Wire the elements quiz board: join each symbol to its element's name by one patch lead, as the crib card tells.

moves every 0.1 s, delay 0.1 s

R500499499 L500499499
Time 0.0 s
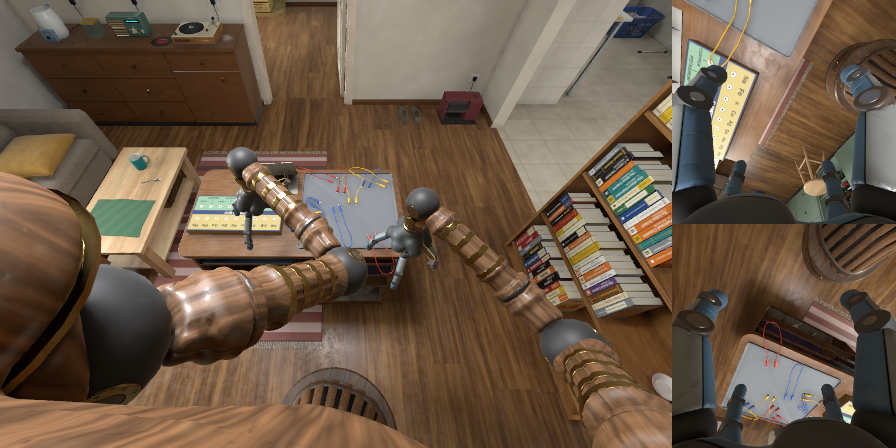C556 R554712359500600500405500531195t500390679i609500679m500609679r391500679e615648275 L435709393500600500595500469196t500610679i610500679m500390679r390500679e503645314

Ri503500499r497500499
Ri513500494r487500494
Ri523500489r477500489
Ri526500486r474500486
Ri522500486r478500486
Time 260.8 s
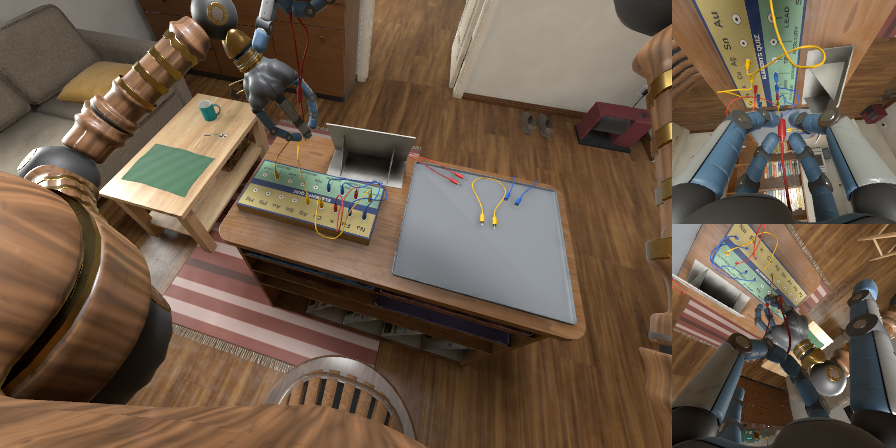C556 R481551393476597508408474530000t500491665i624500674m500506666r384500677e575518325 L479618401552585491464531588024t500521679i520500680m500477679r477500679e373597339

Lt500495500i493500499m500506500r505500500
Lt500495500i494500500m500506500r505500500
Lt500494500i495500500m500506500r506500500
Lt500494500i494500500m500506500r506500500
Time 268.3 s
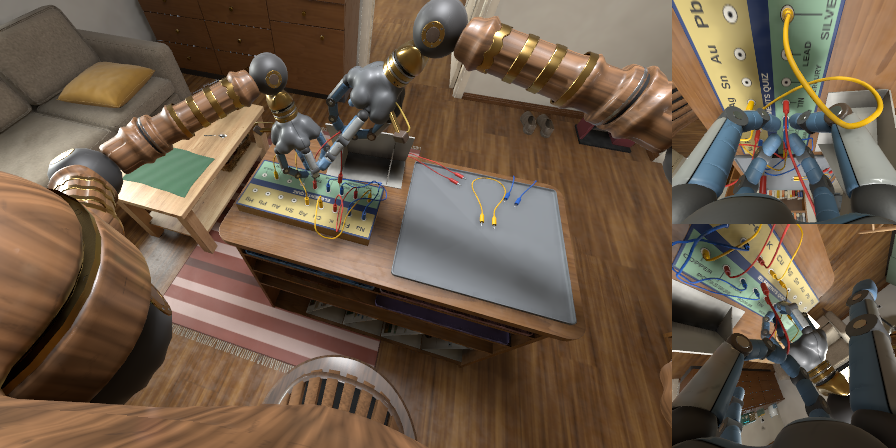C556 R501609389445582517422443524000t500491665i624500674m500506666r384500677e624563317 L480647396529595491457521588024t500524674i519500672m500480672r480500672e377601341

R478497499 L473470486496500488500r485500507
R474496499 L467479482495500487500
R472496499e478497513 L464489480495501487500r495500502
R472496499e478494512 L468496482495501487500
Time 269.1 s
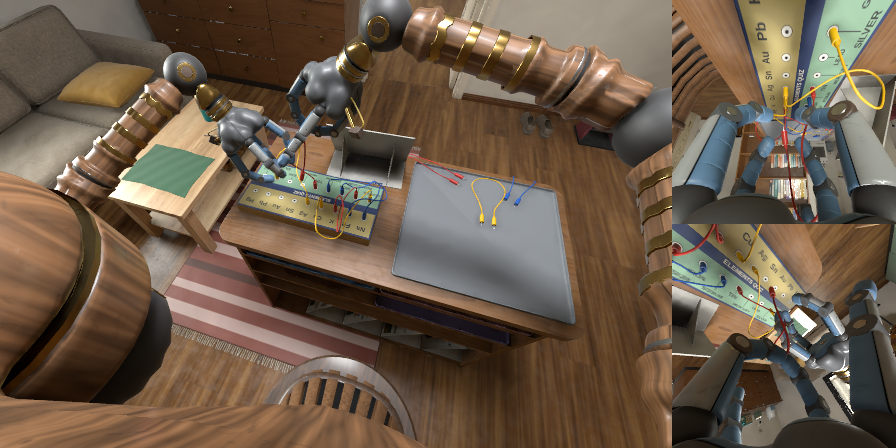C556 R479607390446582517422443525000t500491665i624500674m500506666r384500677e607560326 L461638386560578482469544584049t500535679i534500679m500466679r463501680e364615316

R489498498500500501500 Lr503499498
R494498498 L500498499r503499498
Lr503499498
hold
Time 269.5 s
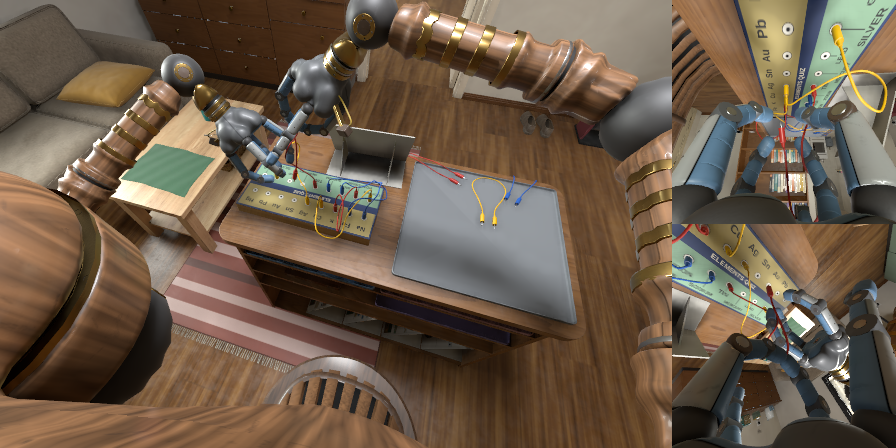C556 R475606390445582517422443525000t500491665i624500674m500506666r384500677e605559327 L461637385561577481469545584049t500535679i534500679m500466679r464500679e364615316

Lr503499499
hold
hold
hold
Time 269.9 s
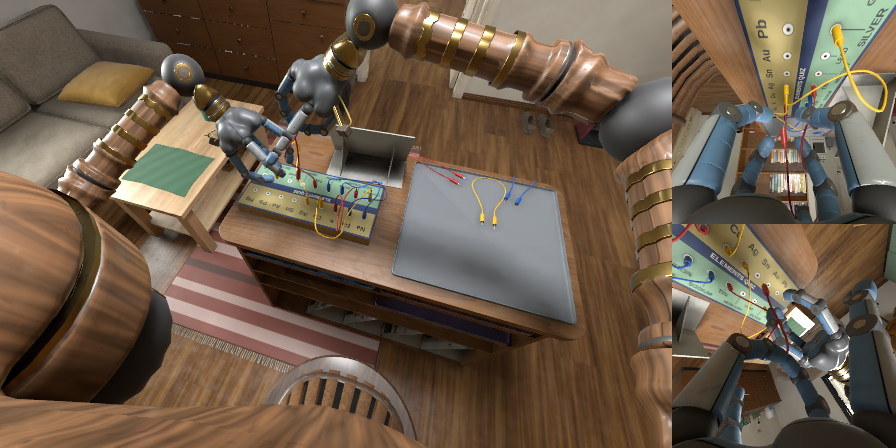C556 R475606390445582517422443525000t500491665i624500674m500506666r384500677e605559327 L461637385561577481469545584049t500535679i534500679m500466679r465500679e364615316

hold
Lr502498499
hold
hold
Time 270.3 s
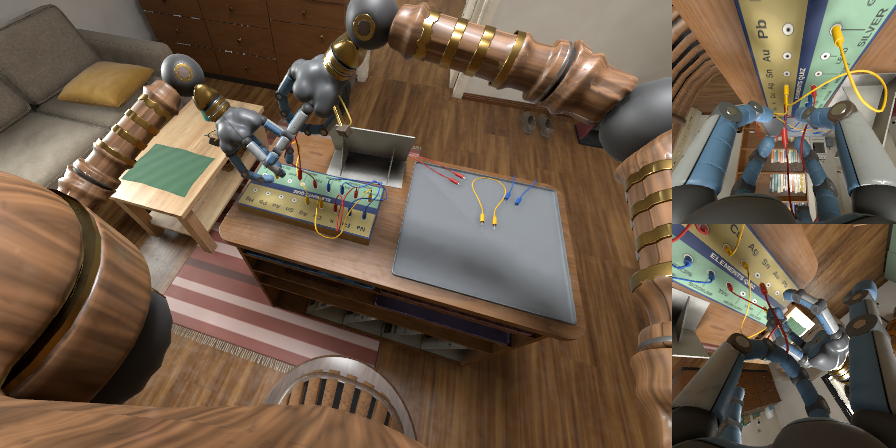C556 R475606390445582517422443525000t500491665i624500674m500506666r384500677e605559327 L461637386561577481469545584049t500535679i534500679m500466679r465500679e364615316

hold
Lr502499500
hold
Lr502500500
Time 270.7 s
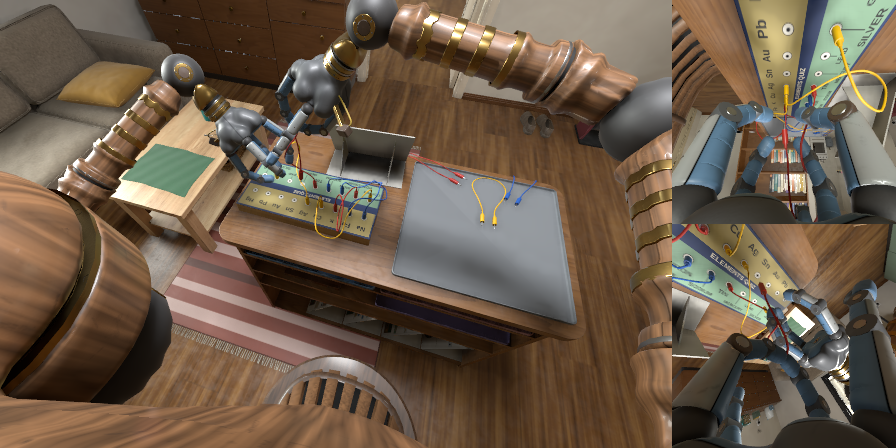C556 R475606390445582517422443525000t500491665i624500674m500506666r384500677e605559327 L461637386561577481469545584049t500535679i534500679m500466679r465499679e364615316

hold
L504499498t500495500i495500500m500504500r506500499
L511498496499500500500r506500500
L517498494497500500500t500495500i495500500m500505500
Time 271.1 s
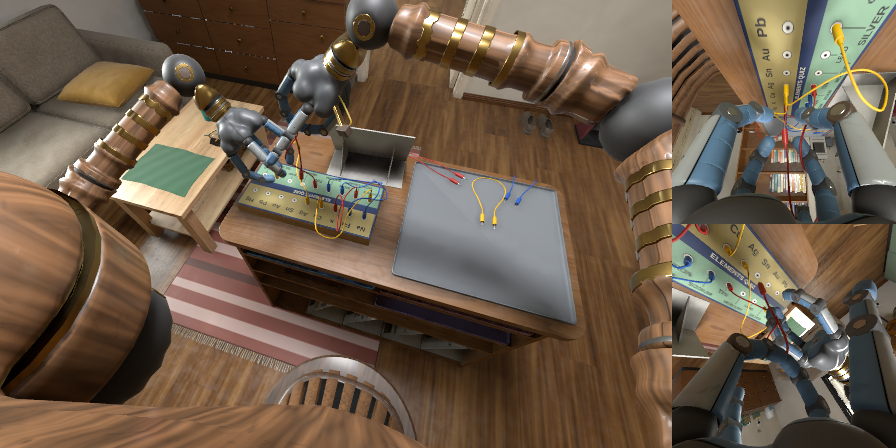C556 R475606390445582517422443525000t500491665i624500674m500506666r384500677e605559327 L463637385561577480469546583044t500531679i532500679m500468679r469500679e365616317

L521498494496500499500t500495500i495500500m500505500r505500500
L522499494496501499500t500495500i495500500m500505500r506500500e509499513
L521499493496501500500t500495500i495500500m500505500r506500500
L518499494496500500500t500495500i495500500m500505500r506500500
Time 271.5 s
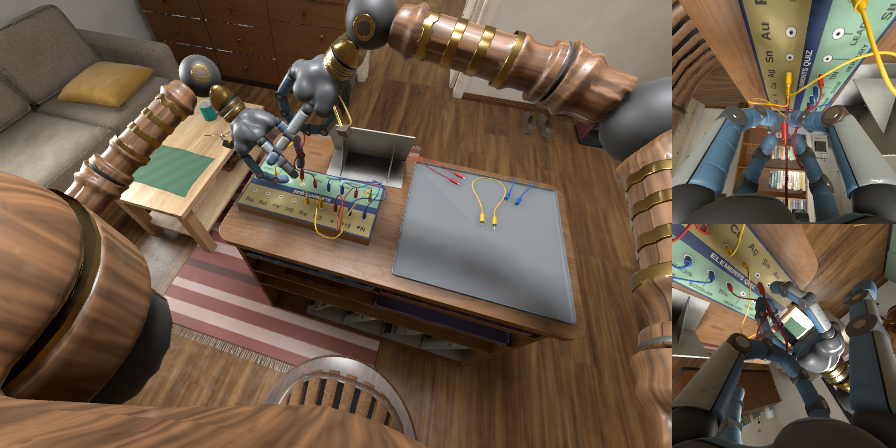C556 R475606390445582517422443525000t500491665i624500674m500506666r384500677e605559327 L472637383561575474470552580032t500525679i526500679m500474679r475500679e368615322

L513499495t500495500i495500500m500505500r506500500
L508499496499500499500t500495500i494500500m500505500r506500500
R500498498 Lt500495500i494500500m500505500r506500500
Lt500495500i494500500m500505500r506500500
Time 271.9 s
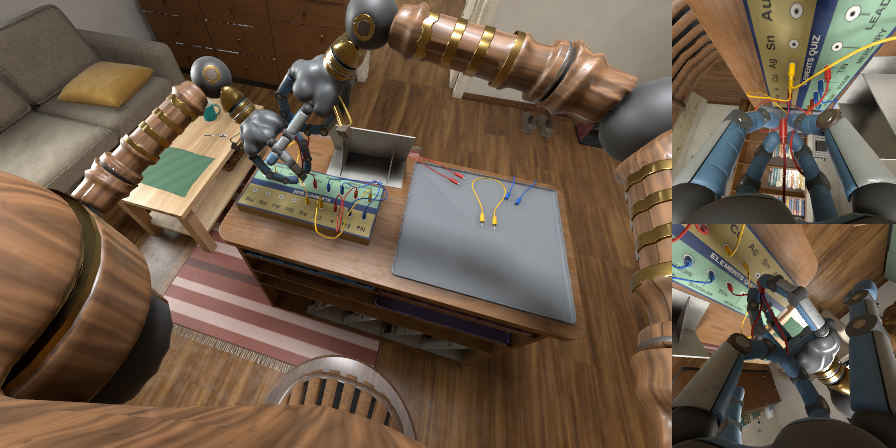C556 R475606390445582517422443525000t500491665i624500674m500506666r384500677e605559327 L476637381562574473471554579021t500519679i520500679m500479679r482500680e370616323

Lt500495500i494500500m500506500r507500499
Lt500495500i494500500m500500499r501500499
Lt500494499i494500499
Lt500493499i498500499
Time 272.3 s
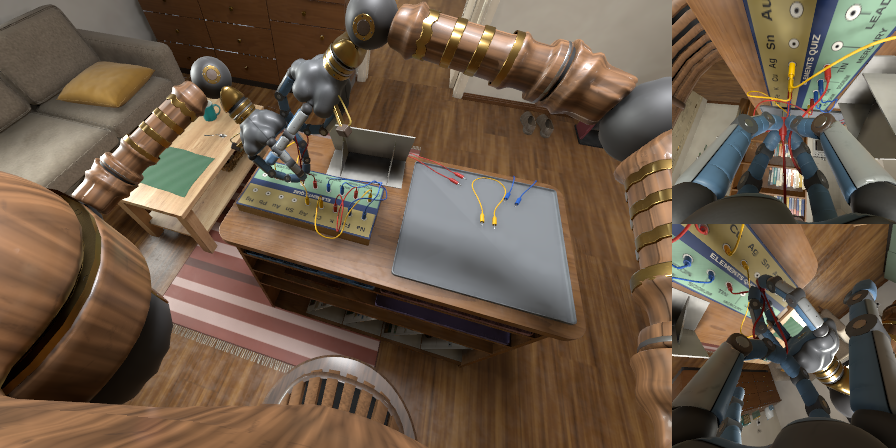C556 R475606390445582517422443525000t500491665i624500674m500506666r384500677e605559327 L476637381562574473471554579014t500514680i514500680m501480679r483500680e370617323

Lt500494499
Lt500494499
Lt500495497i493501496m499506497r508500496
Lt500488492i481501490m499517491r519501489
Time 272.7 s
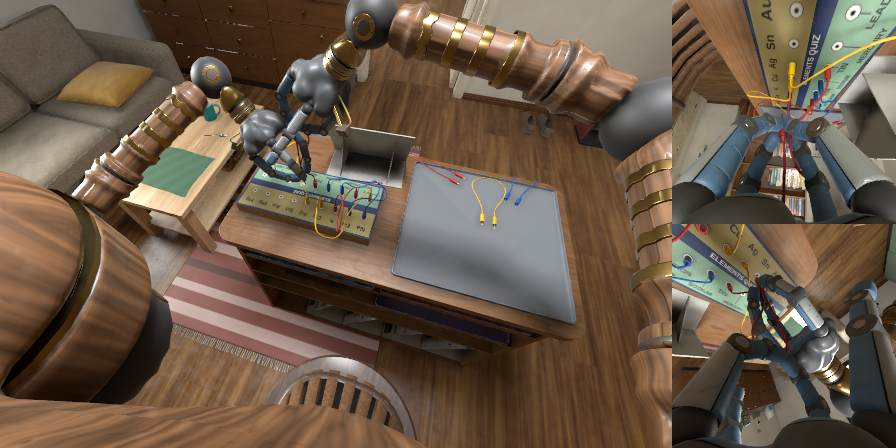C556 R475606390445582517422443525000t500491665i624500674m500506666r384500677e605559327 L476637381562574473471554579011t500510680i513499679m500480679r483499680e370617323

Lt500482487i472501482m500527484r529501482
Lt500480487i472500481m500528483r530500480
hold
hold
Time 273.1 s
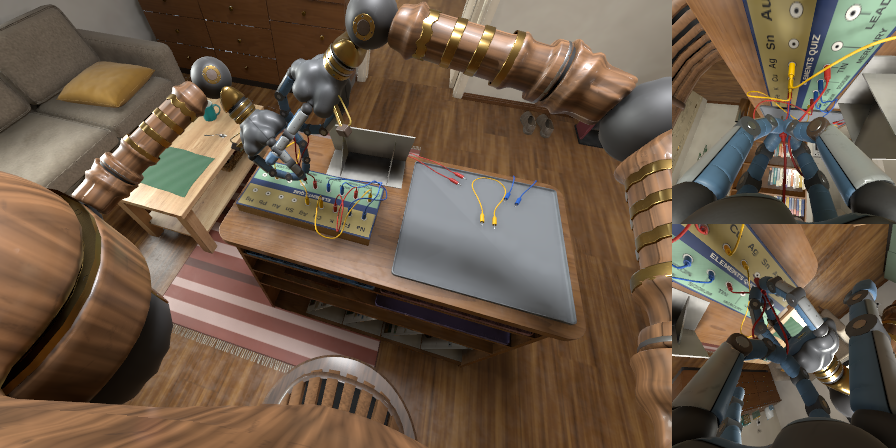C556 R475606390445582517422443525000t500491665i623500674m500506666r384500677e605559327 L476637381562574473471554579006t500508678i509500677m501483677r485500678e370617323

Lt500485490i478500484m499522486r525500484
Lt500501496i496500494m499507494r508500493
Lt500518500i517500500m499489500r487500499
Lt500523501i525499502m499482502r480499501
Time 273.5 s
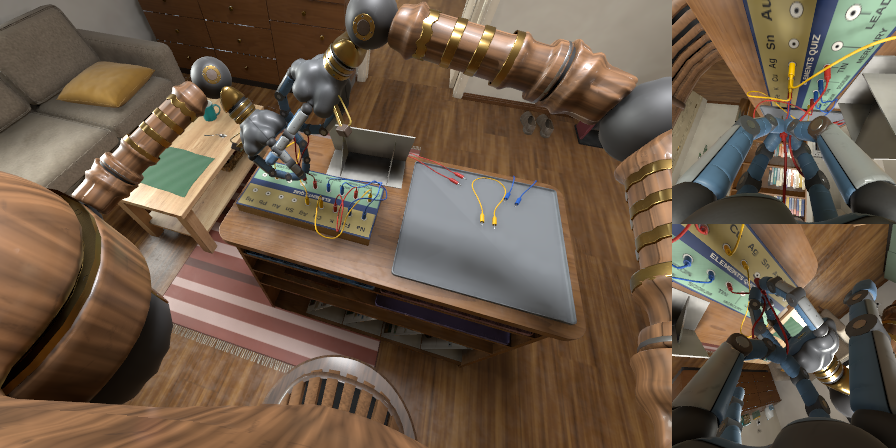C556 R475606390445582517422443525000t500491665i623500674m500506666r384500677e605559327 L476637381562574473471554579011t500513676i512501675m501482676r483502677e370617323

Lt500526503i527499504m499480504r478498502
Lt500513501i515500502m499488502r487499502
Lt500504501i505500501m500496501r496500501
Lt500499500
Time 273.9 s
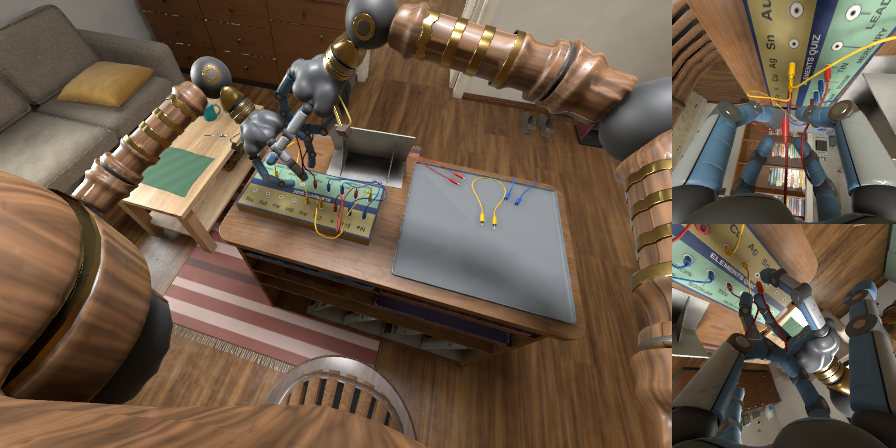C556 R475606390445582517422443525000t500491665i623500674m500506666r384500677e605559327 L476637381562574473471554579052t500536679i536500679m500464679r464500679e370617323

L494499501i499500500m500501500r501500500
L482497505500499501500
L473496508e492492496
L471497508e492491496
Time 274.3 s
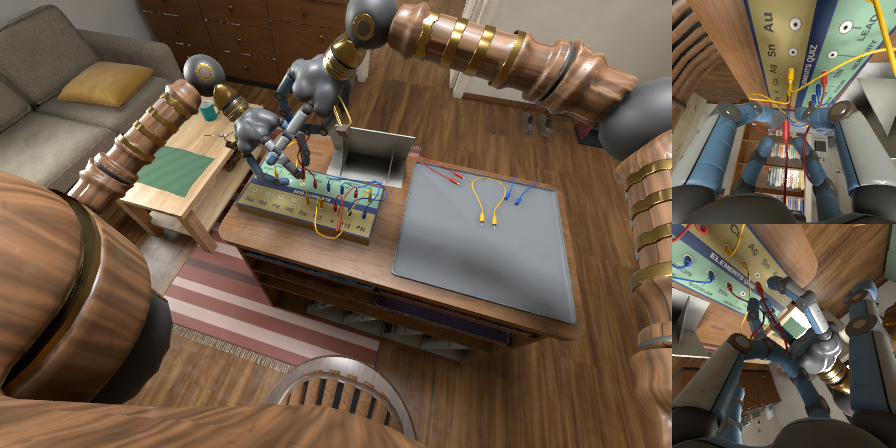C556 R475606390445582517422443525000t500491665i623500674m500506666r384500677e604559327 L468636384562574473470554579050t500535679i535500679m500465679r465500679e367615321

L478498506
L490498502
hold
L501498498500500501500
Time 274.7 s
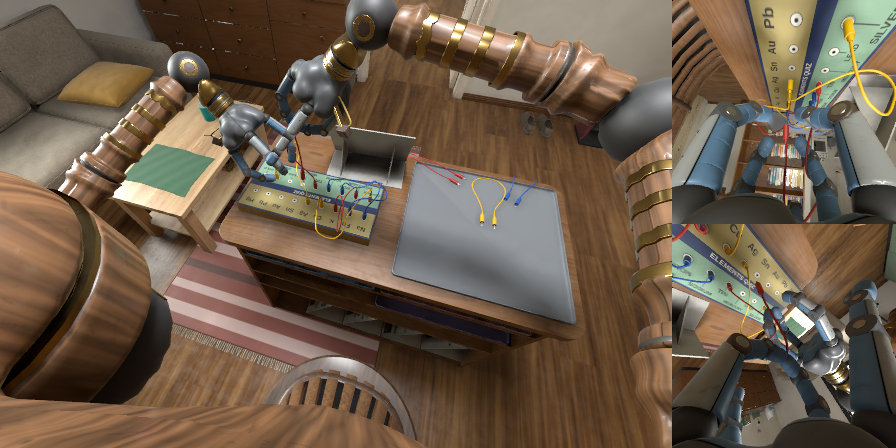C556 R475607390445582517422443525000t500491665i623500674m500506666r384500677e605559327 L463636386562574473470554579050t500535679i535500679m500465679r465501679e366614320

Lr501499500
hold
L501499499
L506499498t500495500i495500500m500505500r506499500
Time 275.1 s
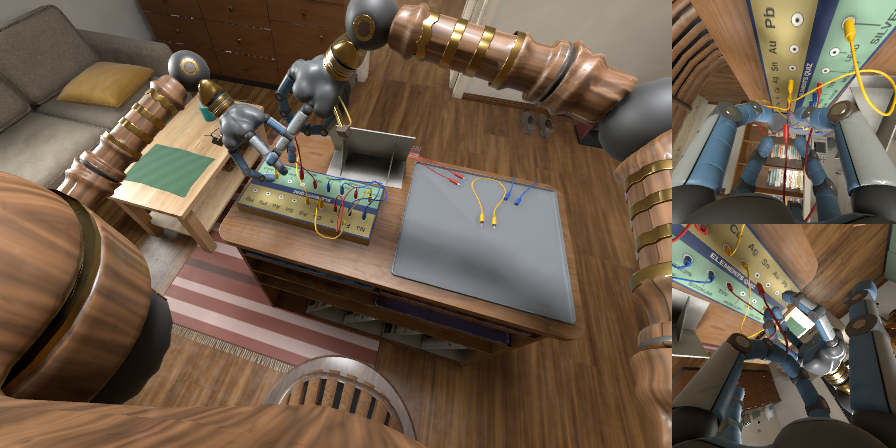C556 R475606390445582517422443525000t500491665i623500675m500506666r384500677e605559327 L462636386561574473469554578050t500535679i535500679m500465679r465500679e366614320

L515500496
L522502493501500499500t500495500i495500500m500505500r506500500
L527502491t500495500i495500500m500505500r506500500e508505507
L525501492t500495500i495500500m500505500r506500500
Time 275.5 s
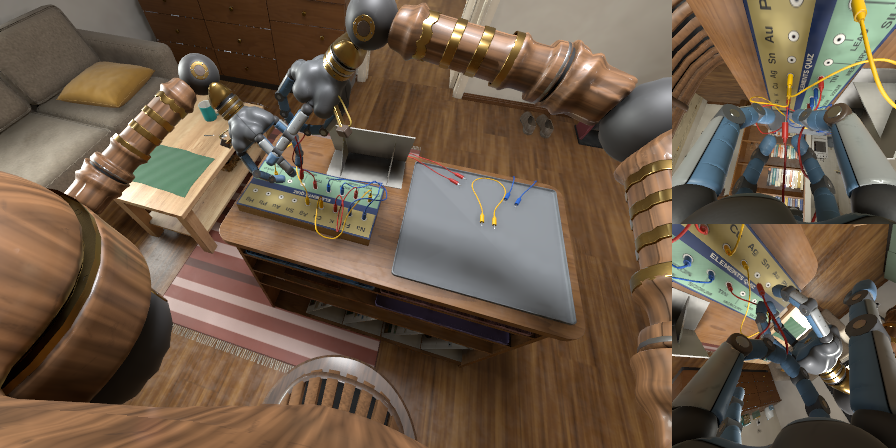C556 R475606390445582517422443525000t500491665i623500675m500506666r384500677e605559327 L471637384562574473470554579039t500529679i530500679m500471679r472500679e368615322

L518500494t500495500i495500500m500505500r506500500
L510499496501500499500t500495500i494500500m500506500r507500500
L504499497t500495500i494500500m500506500r507500499
Lt500495500i494500500m500506500r507500499
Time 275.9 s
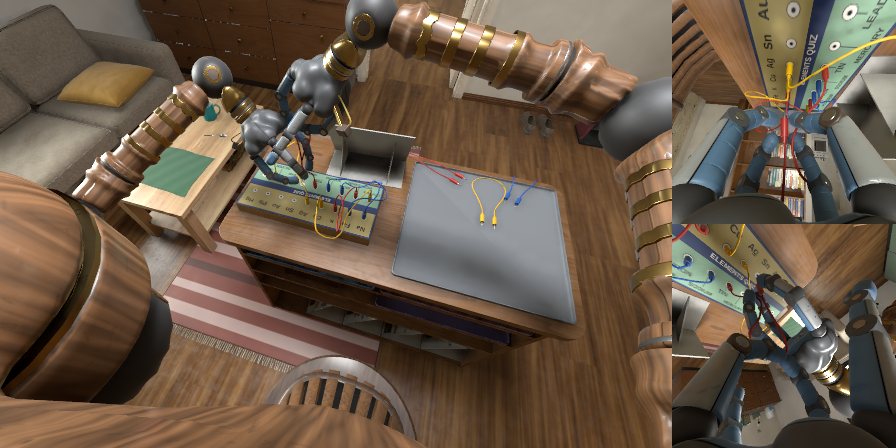C556 R475606390445582517422443525000t500491665i623500675m500506666r384500677e604559327 L476637382562574474470553579026t500522679i523500679m500477679r479500680e370617323

Lt500495500i494500500m500506500r506500500
Lt500495500i494500500m500506500r505500500
Lt500495500i494500500m500506500r506500500
Lt500494499i493500499m500507499r507500499
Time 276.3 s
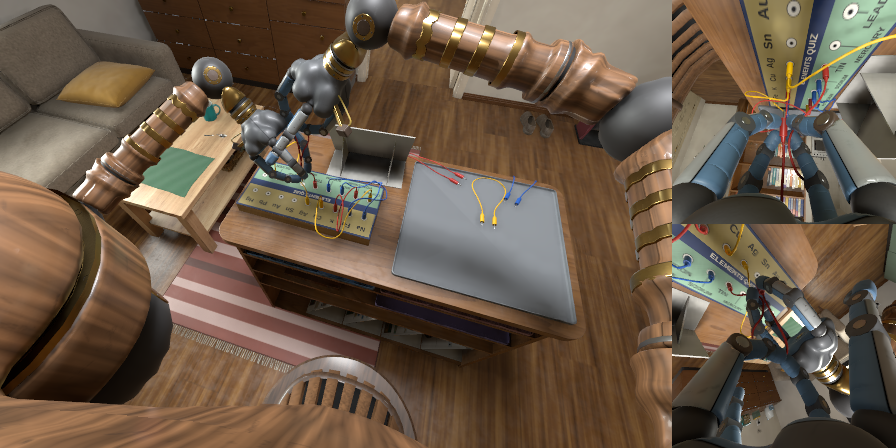C556 R475606390445582517422443525000t500491665i623500675m500506666r384500677e605559327 L476637382562574474470553579014t500517680i518500680m500483680r485500680e370617323

Lt500499499i498500499m500507499r502500499
Lt500491495i486500493m500512493r513500493
Lt500483490i476500485m500523485r523500485
Lt500477487i468500479m500529479r531500479
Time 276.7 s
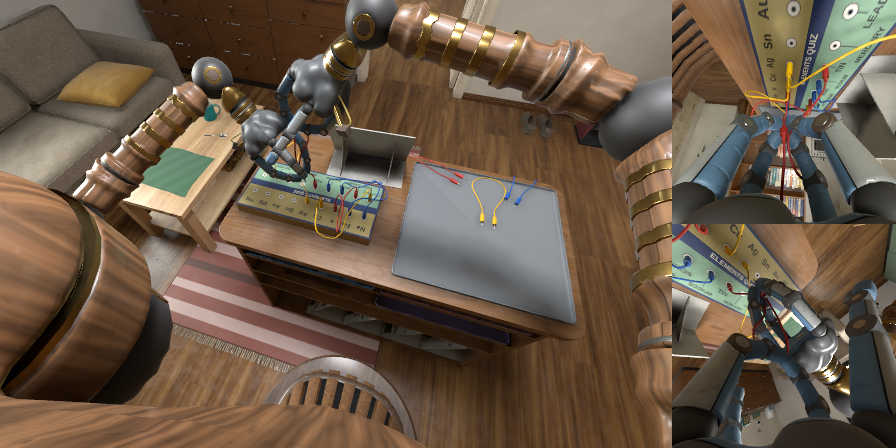C556 R475606390445582517422443525000t500491665i623500675m500506666r384500677e605559327 L476637382562574474470553579007t500515679i514499679m500489678r488500679e370617323

Lt500478487
hold
Lt500481489i473501483m501524484r526500483
Lt500485491i478501487m501519488r521500487
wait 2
Lt500488492i482501488m501516489r518500488
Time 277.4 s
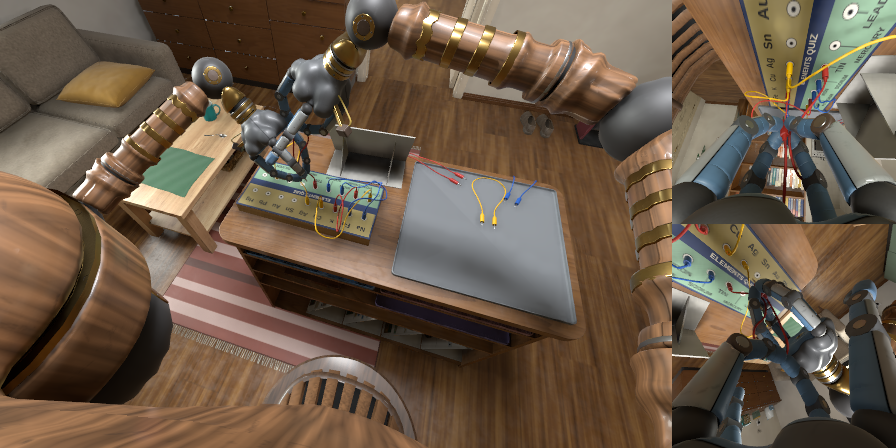C556 R475606390445582517422443525000t500491665i623500675m500506666r384500677e605559327 L476637382562574474470553579006t500515679i514499679m499489678r488500679e370617323

Lt500501496i497501494m501500496r502500495
Lt500516500i514501499m501483500r484500499
Lt500517501i520501501m500477502r477500501
Lt500519502i522501502m500477503r475500502
Lt500508501i512501502m500488502r487500502
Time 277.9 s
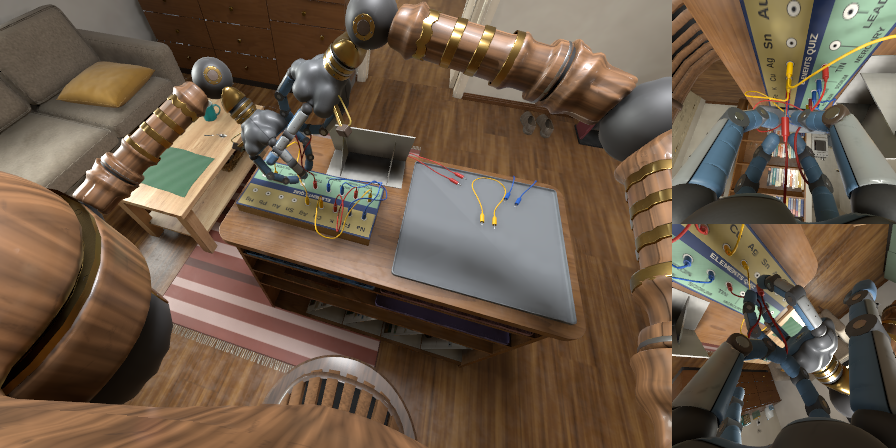C556 R475606390445582517422443525000t500491665i623500675m500506666r384500677e605559327 L476637382562574474470553579043t500532679i531500679m500469678r469500678e370617323

L501499499t500503500
Lr501500500
L499499499i499500500r501500500
L495499500
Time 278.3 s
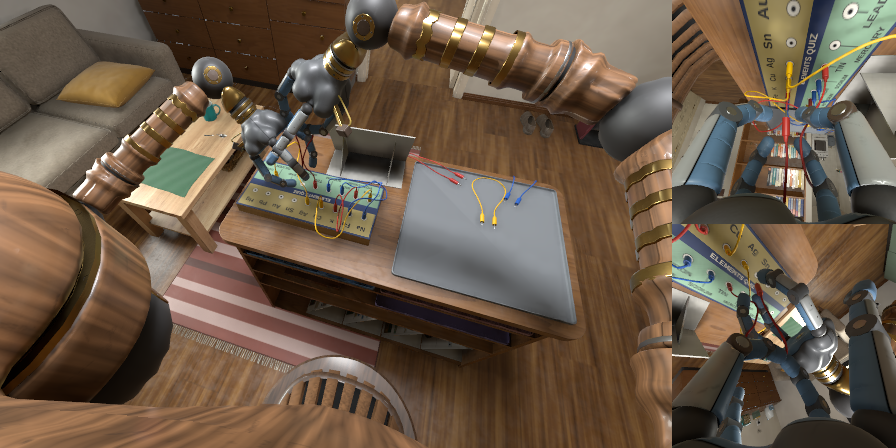C556 R475606390445582517422443525000t500491665i623500675m500506666r384500677e605559327 L476637382562574474470553579051t500535679i535500679m500465679r465500679e370617323

L490499502
L483498505
L479498506e494493498
L479498505
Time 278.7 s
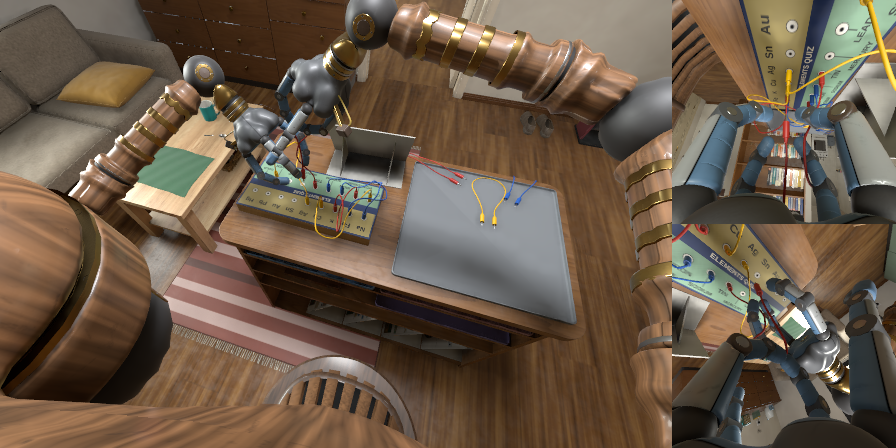C556 R475606390445582517422443525000t500491665i623500675m500506666r384500677e605559327 L469637384562574474470553579051t500535679i535500679m500465679r465500679e367615321

L482499504500500501500
L487499503
L494499501
hold
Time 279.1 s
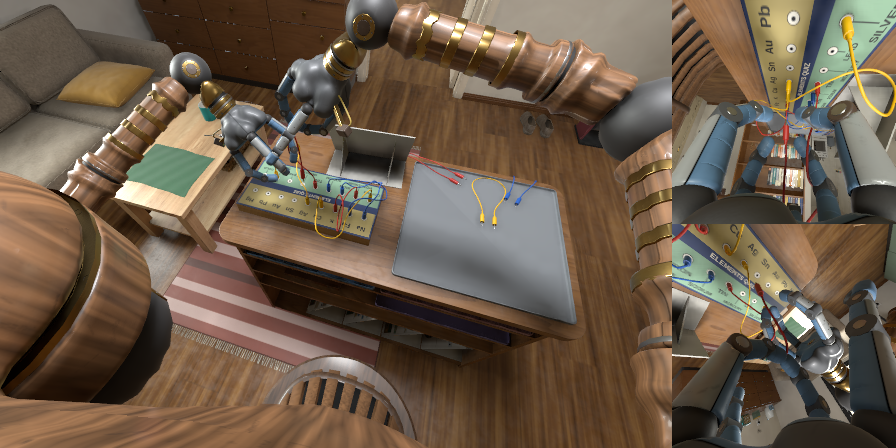C556 R475606390445582517422443525000t500491665i623500675m500506666r384500677e605559327 L463637386562574474470553579051t500535679i535500679m500465679r465500679e366614320

hold
R501499500 L500498500501500500500r501500500
R501499502 L500498501502500500500
R502499504 L500498503503500500500
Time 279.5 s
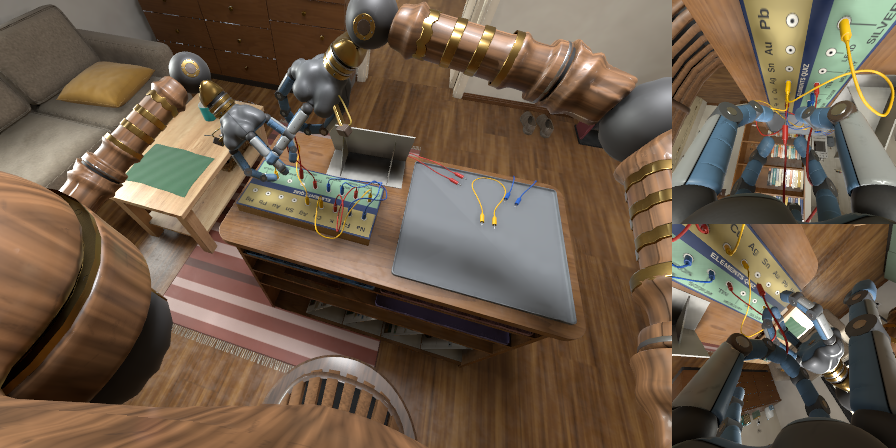C556 R475606390445582517422443525000t500491665i623500675m500506666r384500677e604559327 L463637387562574474470552580051t500535679i535500679m500465679r465500679e366614320

R502498506 L499498505503501500500
R502498507501500500500 L499498506503501500500
R502499507 L499498506504500500500
R502499506 L500498505504499500500
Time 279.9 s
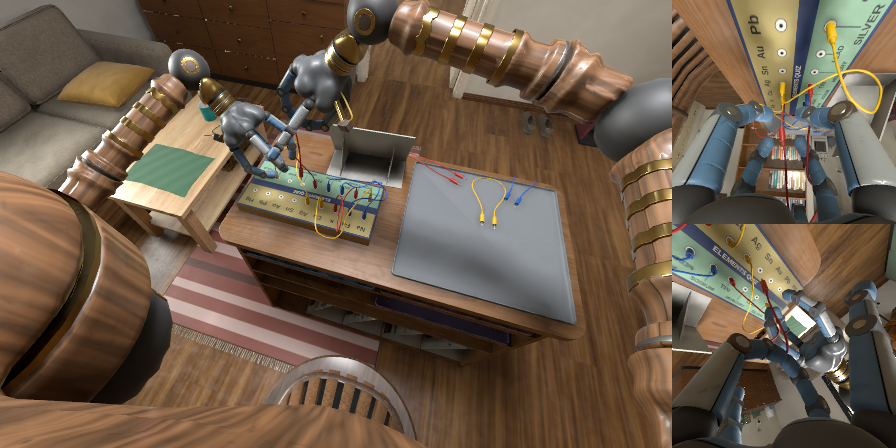C556 R476606394445582517422443525000t500491665i623500675m500506666r384500677e603560328 L462637390561576477471549582051t500535679i535500679m500465679r465500679e366614321

R502498504 L500498504503499500500
R502498503 L500498502503500500500
L500498501
hold
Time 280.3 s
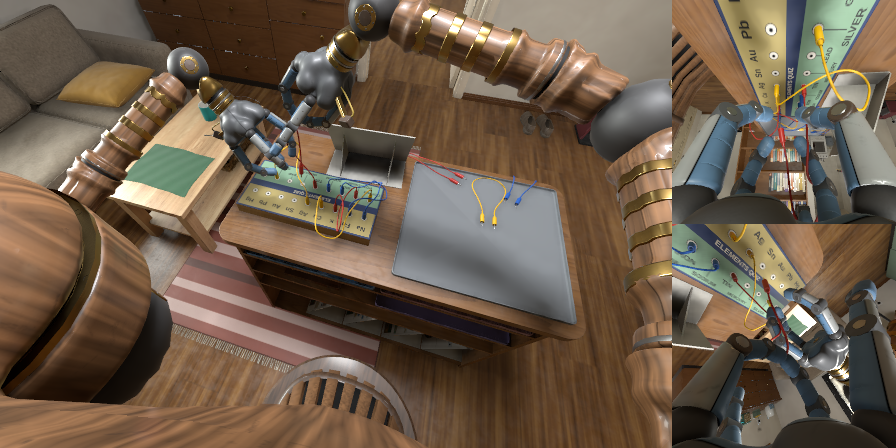C556 R476606396445582517422443525000t500491665i623500675m500506666r384500677e603560328 L462637392561577480470546584051t500535679i535500679m500465679r465500679e366614321

R501499499 Lr500499499
hold
hold
hold
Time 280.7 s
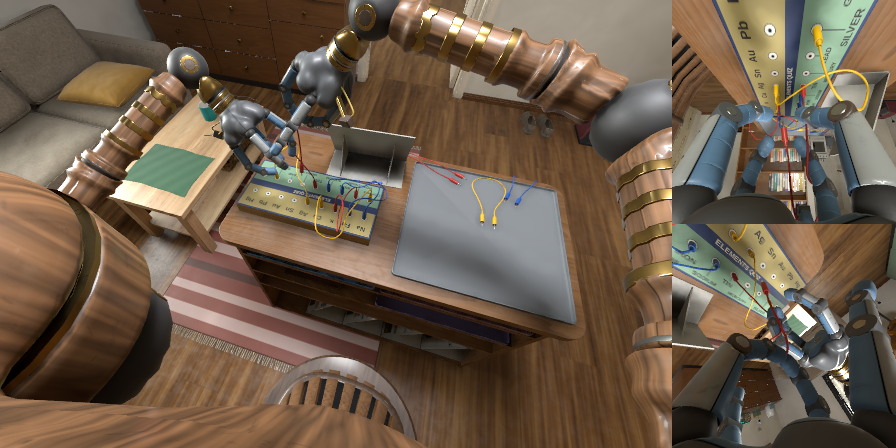C556 R476606396445582518422443525000t500491665i623500675m500506666r384500677e603560328 L462637392561577480470546584051t500535679i535500679m500465679r465500678e366614321

hold
hold
hold
hold
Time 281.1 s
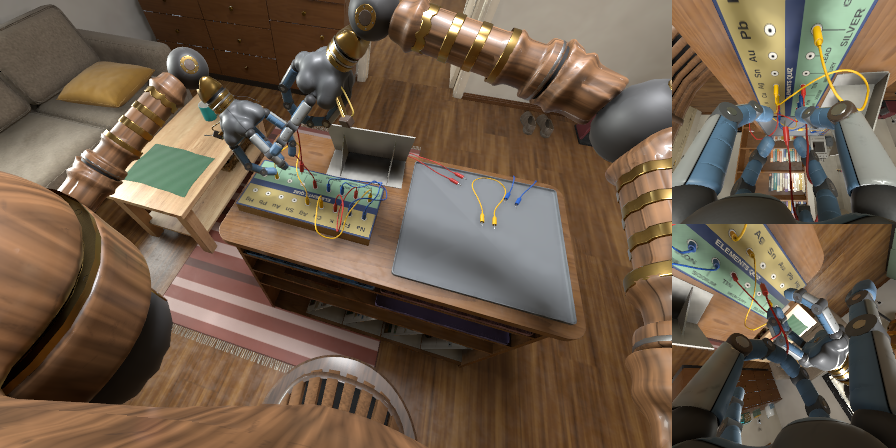C556 R476606396445582518422443525000t500491665i623500675m500506666r384500677e603560328 L462637392561577480470546584051t500535679i535500679m500465679r465500678e366614321

hold
hold
L509499497498500500500t500497500i496500500m500503500r502500501
L519499496496500500500t500494500i494500500m500505500r504500501e508496513
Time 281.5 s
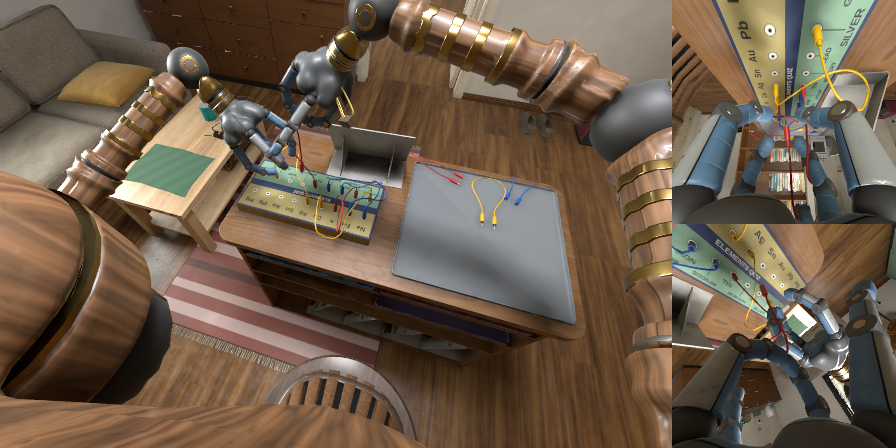C556 R476606396445582518422443525000t500491665i623500675m500506666r384500677e603560328 L464637392561576479470547583050t500535679i534500679m500465679r465500679e367614322

L526500495494500501500i494500500m500505500
L527501493494499501500t500494500i494500500m500506500r506500500
L522501493495499500500t500494500i494500500m500506500r506500500
L513499495497500500500t500494500i494500500m500506500r506500500
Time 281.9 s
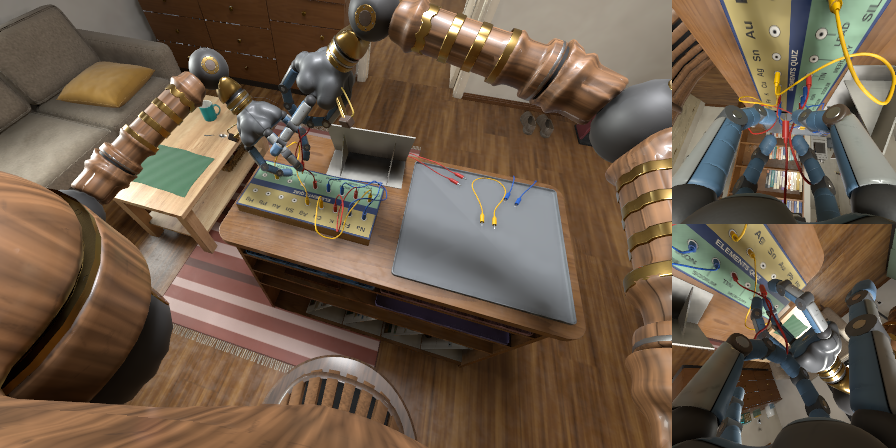C556 R476606396445582518422443525000t500491665i623500675m500506666r384500677e602560328 L474637389561575473469554579035t500527679i527500680m500472679r471500679e371614327

L506499497t500494499i494500499m500506499r506500499
L502499498t500494499i493500499m500506499r507500499
Lt500495500i494500500m500506500r506500500
Lt500496500i495500500r505500500
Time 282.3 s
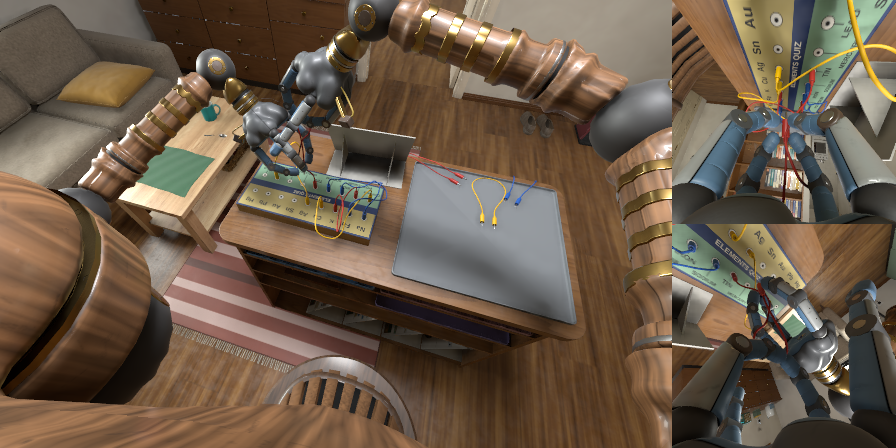C556 R476606396445582518422443525000t500491665i623500675m500506666r384500677e603560328 L475637389561574472469554578021t500520679i520500679m500479679r478500679e372614328

Lt500496500i495500500m500505500r505500500
Lt500495500i494500500m500506500r506500500
Lt500495500i494500499m500501499r501500499
Lt500495500i494500500
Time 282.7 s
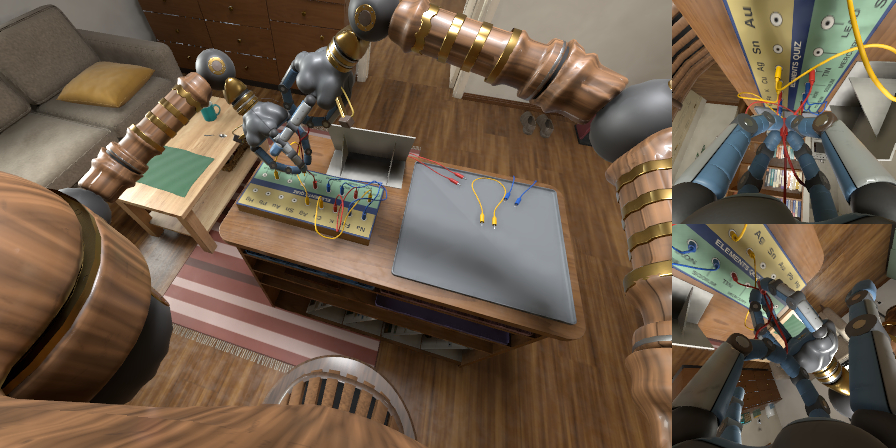C556 R476606396445582518422443525000t500491665i623500675m500506666r384500677e603560328 L475637389561574472469554578014t500515680i514500679m501482680r482501680e372614328

Lt500494500i494500500m499500499
Lt500493499i494500500
Lt500492499i492500501
Lt500491498i491501499
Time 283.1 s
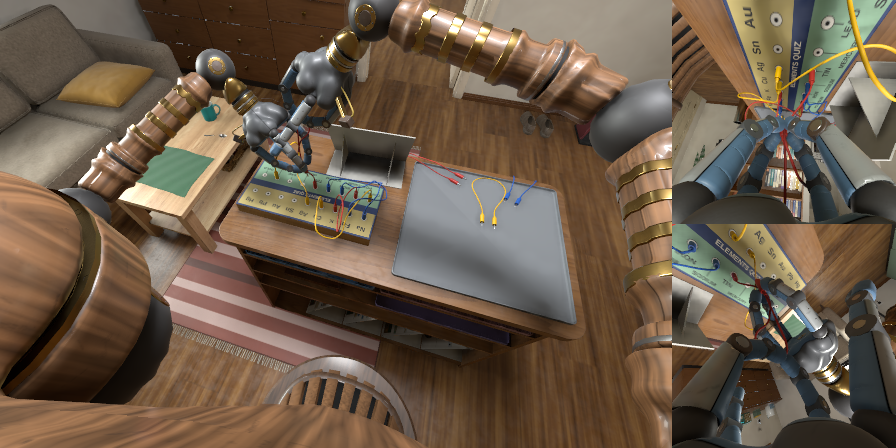C556 R476606396445582518422443525000t500491665i623500675m500506666r384500677e603560328 L475637389561574472469554578012t500512681i510499682m500480680r481500679e372614328

Lt500490499i493501499
Lt500489496i488502494m500509496r507500497
Lt500484489i475502486m500521489r519500490
Lt500478484i465504478m500529482r527499484
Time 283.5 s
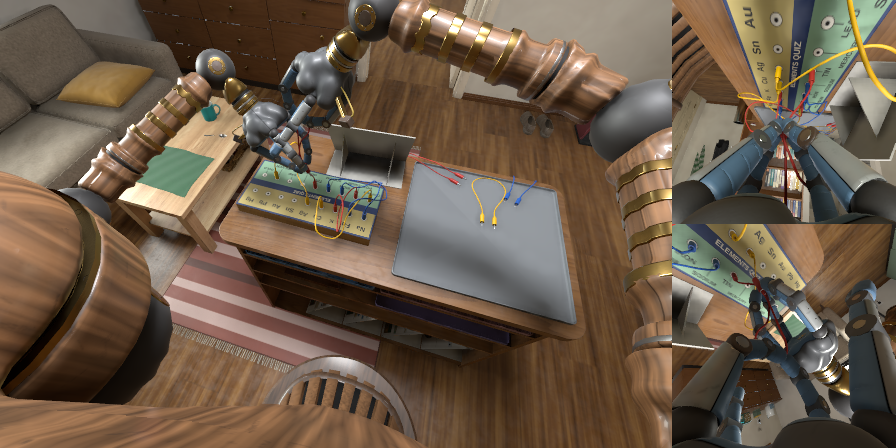C556 R476606396445582518422443525000t500491665i623500675m499506666r384500677e603560328 L475637389561574472469554578006t500507681i508496683m501482679r483502678e372614328

Lt500485490i474504486m499520490r518498491
Lt500484490i473505485m499521488r516496491
Lt500484490i471505483m500522487r517495490
Rt500509493 Lt500482488i470505482m500524485r519495488
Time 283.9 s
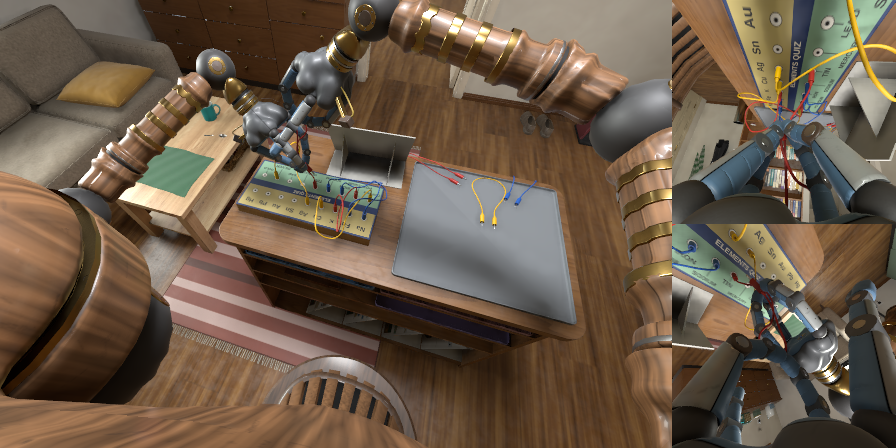C556 R476606396445582518422443525000t500491665i623500675m499506666r384500677e603560328 L475637389561574472469554578004t500506680i506495682m499483679r486505677e372614328

Lt500482489
Lt500484491i474505485m501521488r516495491
Lt500488493i480504489m501516491r511496494
Lt500496496i489504494m501509494r505496497
